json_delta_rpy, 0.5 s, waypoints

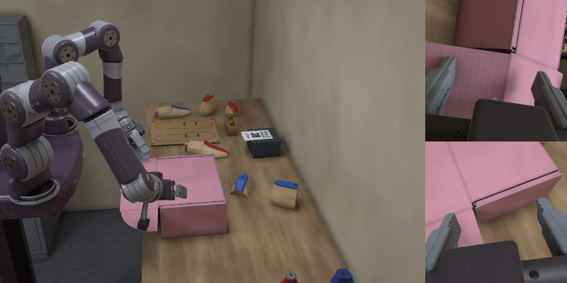R 412 -220 216, 27 74 -62, 96 -25 13, 94. L 348 172 115, 52 -65 -55, 0 -65 76, 94. Base. Camera 421 -1293 949, 10 88 -47, 99 -11 0

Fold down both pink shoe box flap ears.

{"right": {"position": {"x": -18.0, "y": 2.4, "z": 1.6}, "rotation": {"roll": 4.6, "pitch": 13.5, "yaw": -15.1}}, "left": {"position": {"x": 0.0, "y": 0.0, "z": 0.2}, "rotation": {"roll": -0.1, "pitch": 0.0, "yaw": 0.0}}}
